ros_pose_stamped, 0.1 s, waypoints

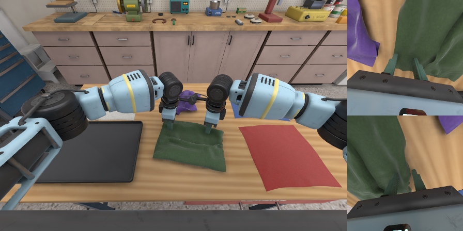R 521 -154 881, 0 -1 -100, 95 -31 0, 36. L 545 11 877, 0 -1 -100, -98 18 0, 39. Base. Head 0 49. Camera 169 0 1358, 66 0 -75, 0 -100 0
right_pose: {position: {x: 0.5209, y: -0.1536, z: 0.8815}, orientation: {x: 0.809, y: 0.587, z: -0.005, w: 0.004}}
right_gripper: {position: 0.0360}
left_pose: {position: {x: 0.5454, y: 0.0111, z: 0.8773}, orientation: {x: 0.642, y: -0.767, z: 0.003, w: 0.001}}
left_gripper: {position: 0.0394}
base: {forward: 0.0000, left: 0.0000, turn_left: 0.000}
head: {pan: -0.001, tilt: 0.849}

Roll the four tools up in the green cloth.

right_pose: {position: {x: 0.5209, y: -0.1536, z: 0.8815}, orientation: {x: 0.807, y: 0.591, z: -0.005, w: 0.004}}
left_pose: {position: {x: 0.5454, y: 0.0111, z: 0.8773}, orientation: {x: 0.641, y: -0.767, z: -0.003, w: 0.002}}
base: {forward: -0.0001, left: -0.0004, turn_left: 0.000}
